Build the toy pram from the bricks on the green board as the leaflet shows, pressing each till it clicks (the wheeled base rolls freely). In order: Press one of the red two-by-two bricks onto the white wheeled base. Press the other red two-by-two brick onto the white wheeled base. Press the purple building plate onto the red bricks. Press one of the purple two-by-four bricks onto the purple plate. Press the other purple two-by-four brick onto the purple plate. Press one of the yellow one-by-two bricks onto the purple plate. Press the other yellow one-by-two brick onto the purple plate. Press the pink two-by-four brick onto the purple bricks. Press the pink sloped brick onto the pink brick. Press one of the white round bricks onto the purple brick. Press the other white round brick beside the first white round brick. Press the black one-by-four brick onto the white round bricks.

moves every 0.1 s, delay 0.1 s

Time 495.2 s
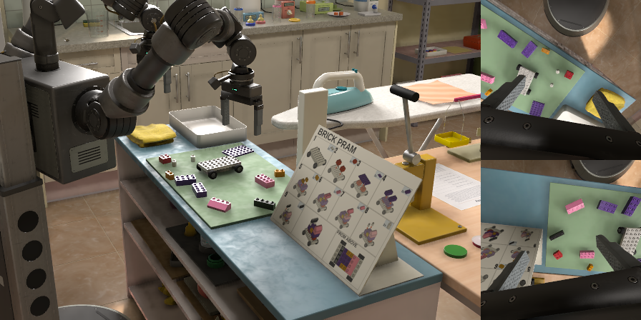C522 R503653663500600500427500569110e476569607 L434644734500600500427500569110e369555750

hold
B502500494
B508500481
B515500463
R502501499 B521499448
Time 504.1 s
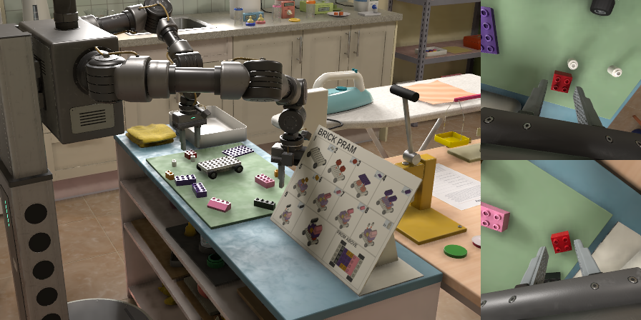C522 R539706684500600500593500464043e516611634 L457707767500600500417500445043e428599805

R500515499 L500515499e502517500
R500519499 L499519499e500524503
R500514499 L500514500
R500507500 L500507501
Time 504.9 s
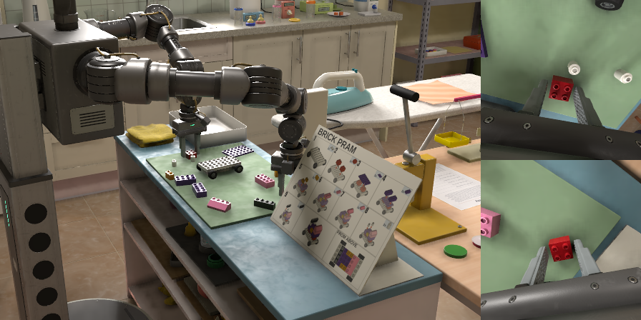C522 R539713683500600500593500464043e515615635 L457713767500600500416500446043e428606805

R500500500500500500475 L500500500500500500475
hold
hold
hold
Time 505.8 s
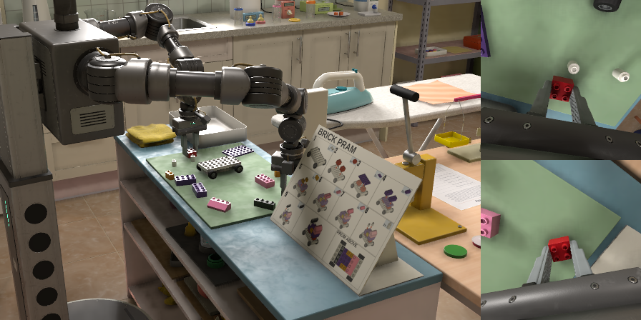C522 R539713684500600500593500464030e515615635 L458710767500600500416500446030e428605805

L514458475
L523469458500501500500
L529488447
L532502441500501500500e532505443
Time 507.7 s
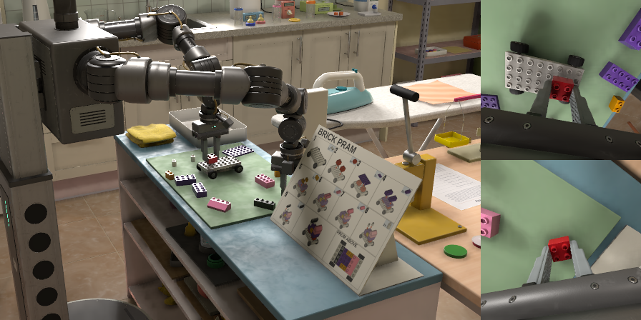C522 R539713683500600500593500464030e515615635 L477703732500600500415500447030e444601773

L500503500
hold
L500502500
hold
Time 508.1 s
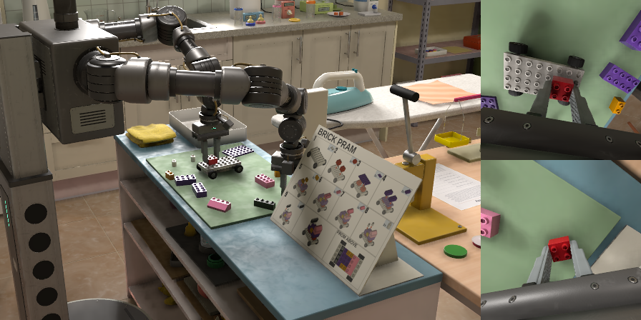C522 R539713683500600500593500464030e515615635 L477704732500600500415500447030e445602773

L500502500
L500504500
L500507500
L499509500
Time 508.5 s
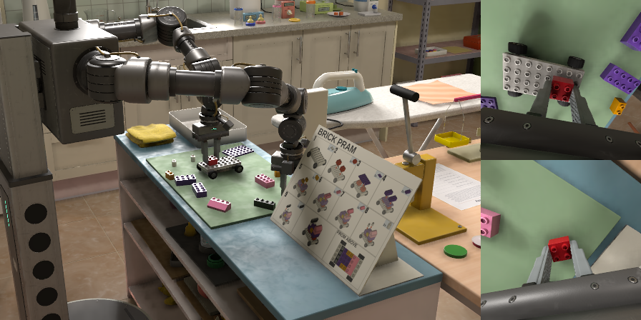C522 R539713683500600500593500464030e515615635 L477704732500600500415500447030e445603773

L500511500
L500510500
hold
L500506500
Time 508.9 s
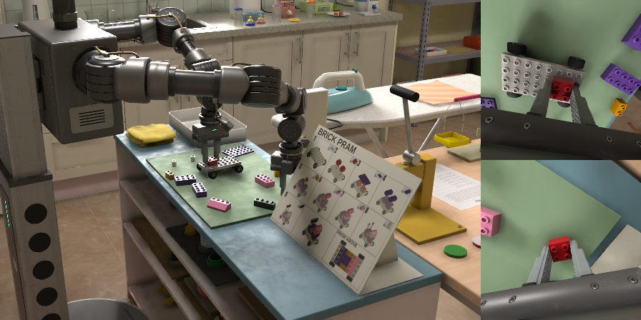C522 R539713683500600500593500464030e515615635 L477705732500600500415500447030e445603773

L500503500
L500502500
hold
hold
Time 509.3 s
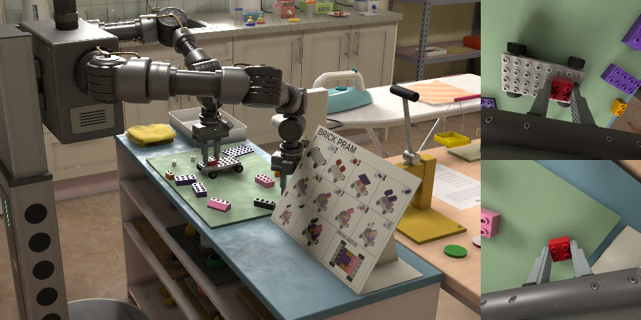C522 R539713684500600500593500464030e515615635 L477705732500600500415500447030e445603773

hold
hold
L500500500500500500540
L500499500500500500540
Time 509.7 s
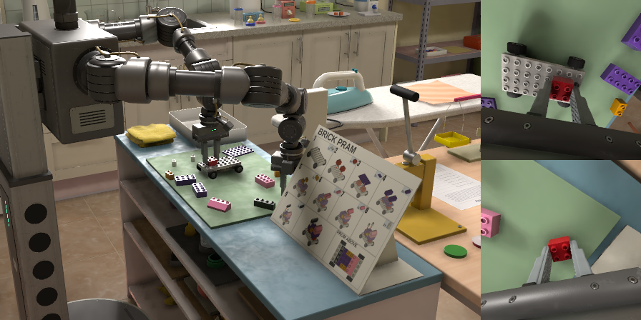C522 R539713683500600500593500464030e515615635 L477705732500600500415500447030e445603773

L500499500500500500540
R499498501 L500497501500500500530
R496489504500501500500 L501486503500498500500
R491480511500502500500 L504476509500493500500
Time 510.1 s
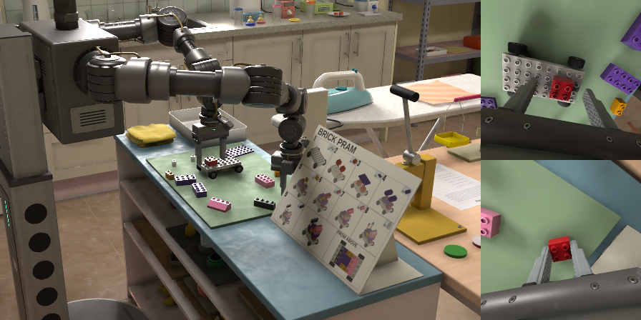C522 R539712684500600500593500464030e515615635 L477704732500600500415500447076e445603773

R479477525500505500500 L511475526500476500500
R467481539500510500500 L519482543500459500500
R460487549500514500500e499492535 L523495551500448500500
R458491552500517500500e496490543 L523506551500444500500e496509513
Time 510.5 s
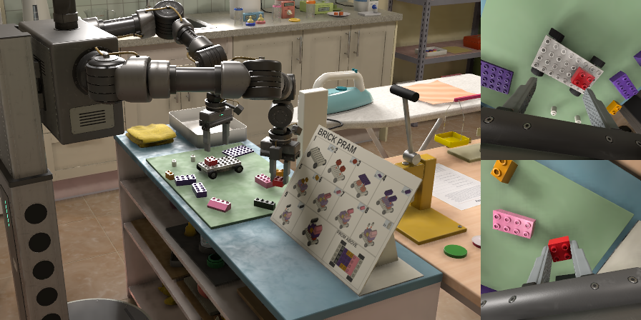C522 R529704695500600500589500455030e515611639 L483695744500600500442500418076e442599779

R457493552500520501500e493493547 L522511549500442500500e495520516
R457494551500521501500e491492549 L521511547500442500500
R457494552500521500500e488493551 L522513549500443500500
R457494553500520500500e484492552 L523514551501447500500
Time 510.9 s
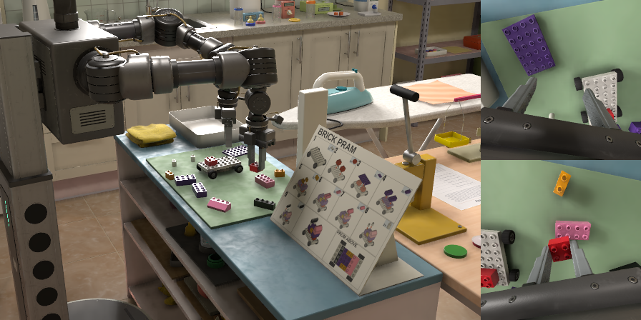C522 R512702715500600500574500433030e513608658 L491700763499600500519500402076e440606786

R457495551500518500500e481494551 L519517543501461500500
R460497547500515500500e479498548 L513519529501476500500
R467500538500511500500e481504539 L508512515501489499500
R477505526501506500500e485507527 L503505504
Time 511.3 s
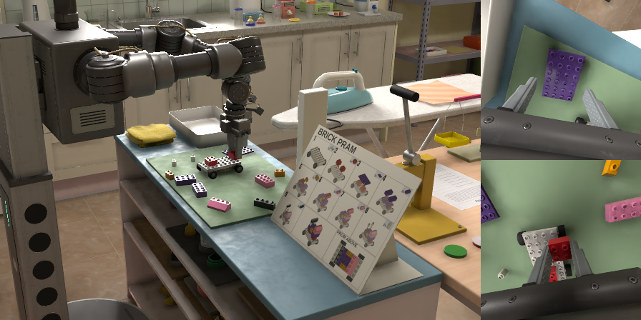C522 R495700735500600500556500417030e505606679 L498706779499600500563500423076e441615784

R488508514
R496507505501501500500
R500507500
hold
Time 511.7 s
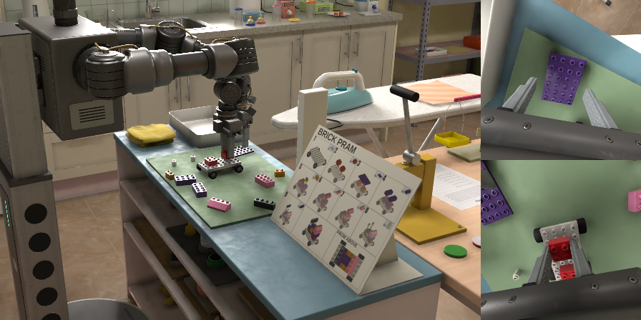C522 R491703740500600500553500415030e501608686 L498707779500600500564500423076e441616782

R500501500
hold
hold
hold
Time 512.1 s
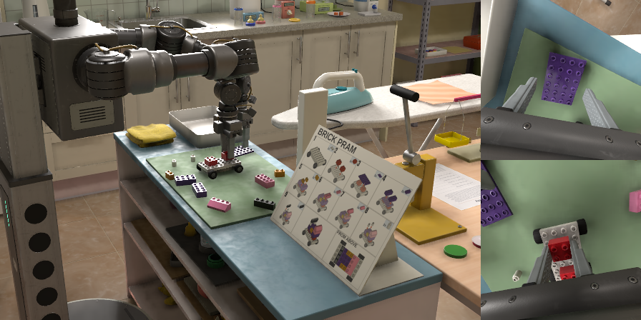C522 R491703740500600500553500415030e501609686 L498707779500600500564500423076e441616783

hold
R501500499
R501501498
hold
hold
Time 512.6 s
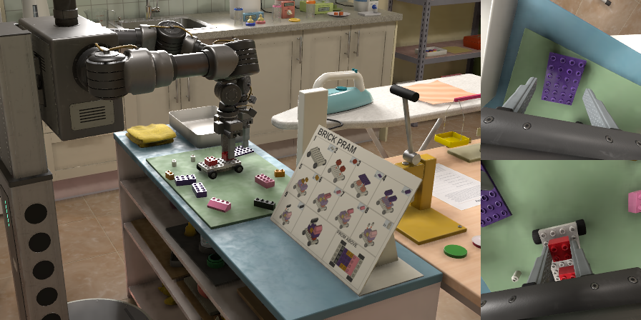C522 R491704740500600500553500415030e501609686 L499707779500600500564500423076e441615783

R500501500
hold
R499501500
R499502500
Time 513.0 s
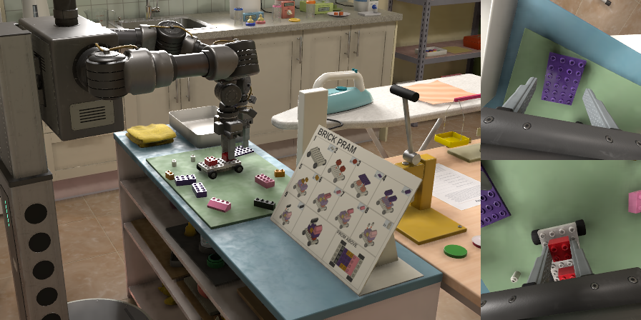C522 R491704740500600500553500415030e501609685 L499707779500600500564500423076e441615783

R500504500
R500507500
R500509500
R500511500 L500502500
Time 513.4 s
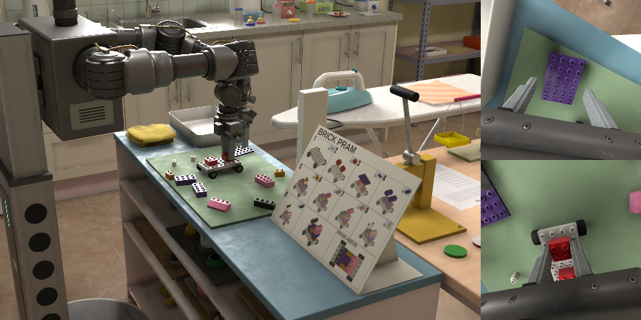C522 R491705740500600500553500415030e501610686 L498707779500600500564500423076e441615783

R500510500 L501513500
L501523499
R500506500 L502523499
R500503500 L502515500
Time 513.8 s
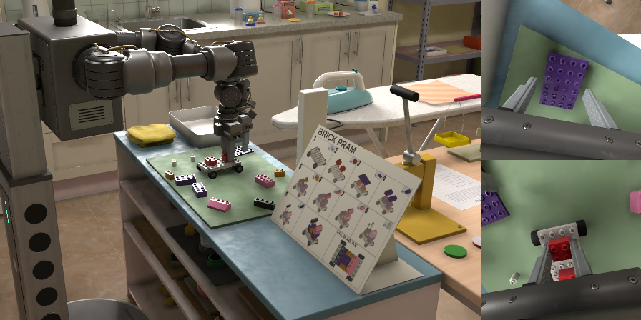C522 R491705740500600500553500415030e501610686 L498712779500600500564500423076e442619781

R500502500
hold
hold
L500500500
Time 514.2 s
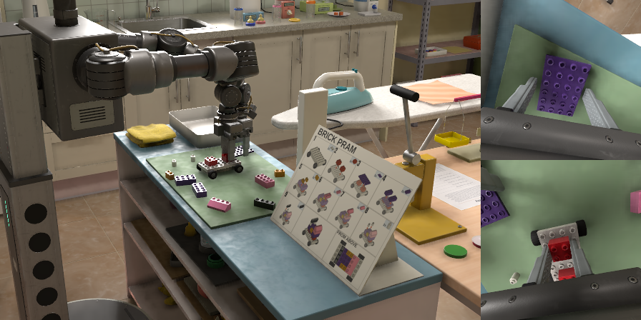C522 R491705740500600500553500415030e501610686 L499715779500600500564500423076e442621779

hold
hold
hold
R500501500500500500513 L500500500500500500475
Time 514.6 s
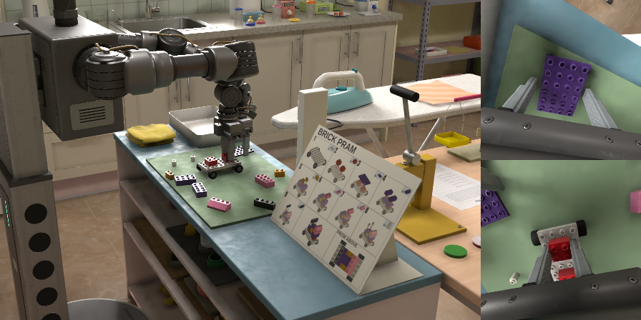C522 R491705740500600500553500415030e501610686 L499715779500600500564500423076e442621779

R500500500
hold
hold
hold
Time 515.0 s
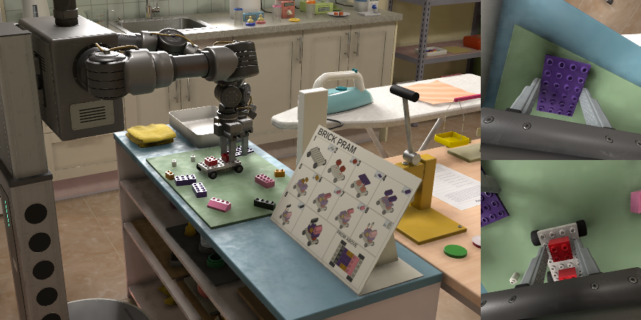C522 R491705740500600500553500415043e501610686 L499715779500600500564500423063e442621779

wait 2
R500488500500502500500
R499476497500505500500e502479496
R494465487500518500500e507468487
R488465474500533500500e509465480 L500498499
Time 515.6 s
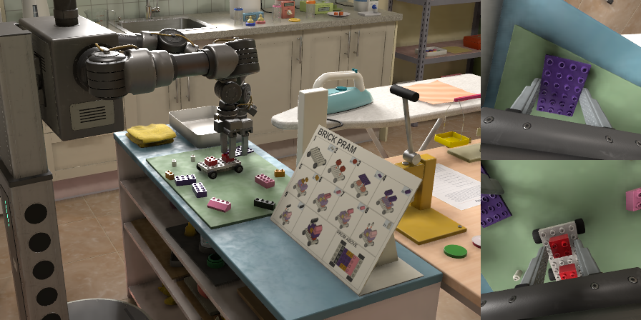C522 R491701740500600500550500413043e501607685 L499715779500600500564500423062e442621779

R483480463500544500500e512480474 L499486497
R480498457500549500500e512492474 L497473492500501500500
R479510456500551501500e512503474 L492464477500502500500
R480513458500552501500e510509476 L486462459499504500500e498467512
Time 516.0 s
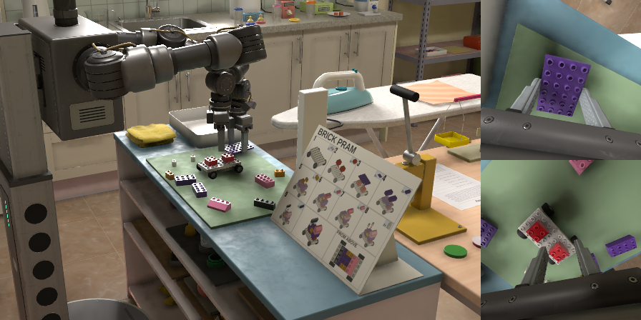C522 R485692727501600501498501400043e506598676 L498710778500600501563500423062e441617782

R480514457499553501500 L480468444500506501500e501469501
R480514457500552501500 L478477436500506501500e505471489
R480517454500551500500 L476486432500506501500e507482481
R480519455500546500500 L478490436499506500500e507489480
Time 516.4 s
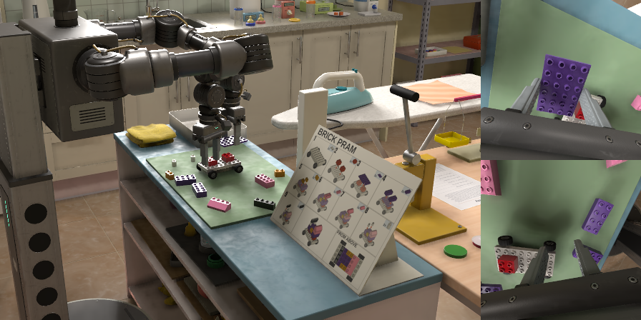C522 R477698709500600500432500427043e510603666 L491697758500600501558500418062e441605783

R483521464499533500500 L482503451499504501500
R488519477499520501500 L489511468
R494512489 L494514484499501500500
R498505496500503500500 L498511494
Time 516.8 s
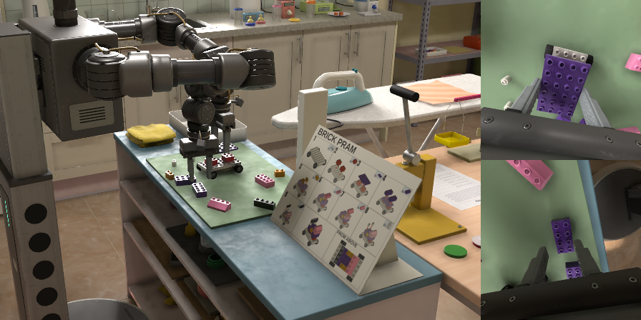C522 R471705695500600500406500467043e512611659 L485697737500600500553501415062e444604776

L500506500
L500503501
hold
hold
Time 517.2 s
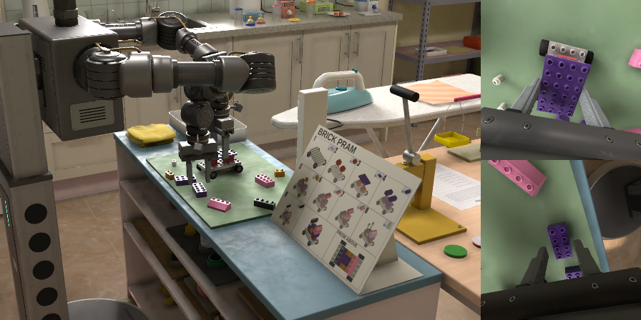C522 R470707694500600500405500469043e512612659 L484700736500600500553500415062e444607775

hold
hold
L499500500
hold
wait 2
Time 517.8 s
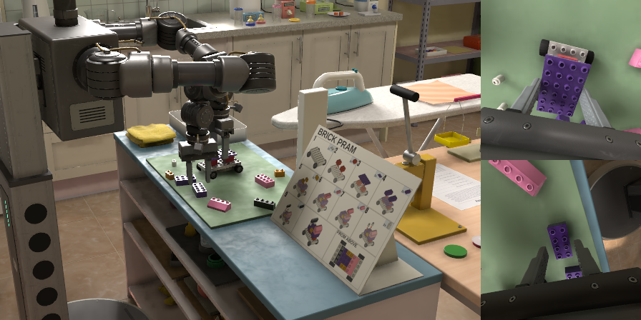C522 R470707694500600500405500469043e512612659 L484700736500600500553500415062e444607775

hold
L499501501
hold
L500502501
hold
L500502499
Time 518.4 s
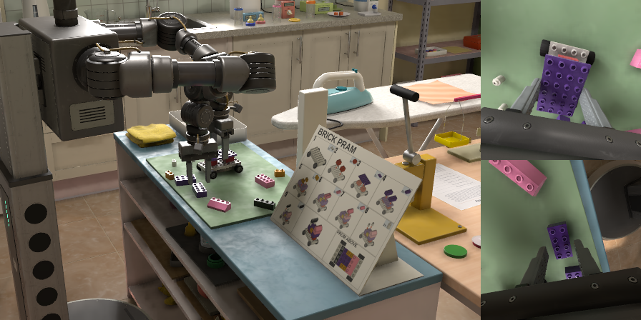C522 R470707694500600500405500469043e512612659 L484701736500600500553500415062e444607775

L500504499
L499508499
L500511500
R501502500 L500514500
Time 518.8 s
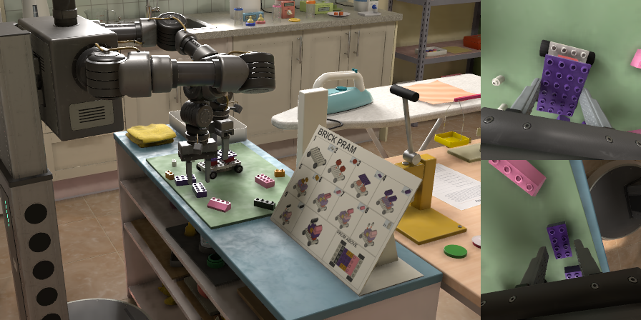C522 R470706694500600500405501469043e512612659 L484701736500600500553500415062e444607775

R502511500 L500516500
R502519499 L500518500500500500500
R502518499 L500519500
R502511500
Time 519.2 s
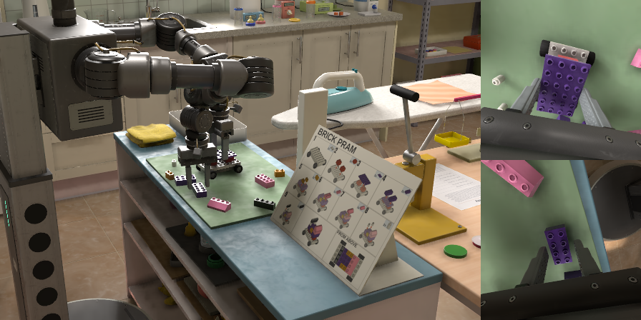C522 R470711693501600500405501469043e512616659 L484701736500600500553500415062e445608774

R503505501 L500513500
L501508501
L501507501
R501500500
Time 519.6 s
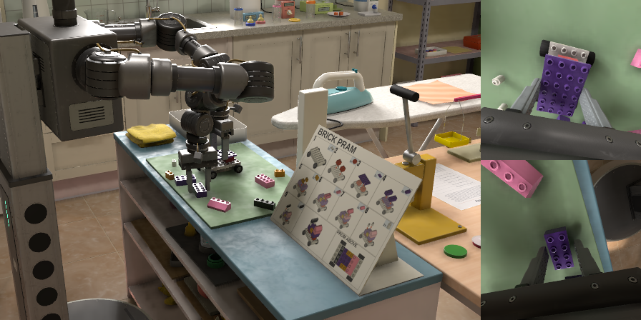C522 R470713693500600500405500469043e512618658 L484701736500600500553500415062e444608775

hold
hold
L500506500
hold
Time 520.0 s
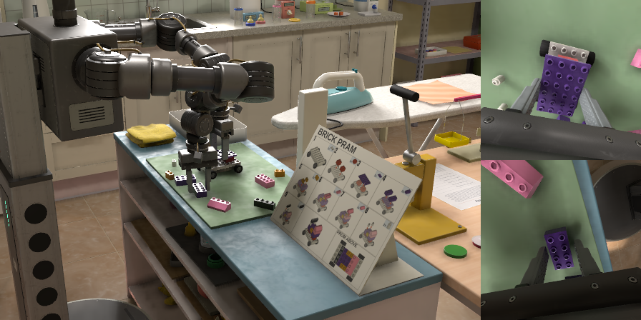C522 R470713693500600500405501469043e512618658 L484701736500600500553500415062e444608775

hold
R501501501
hold
hold
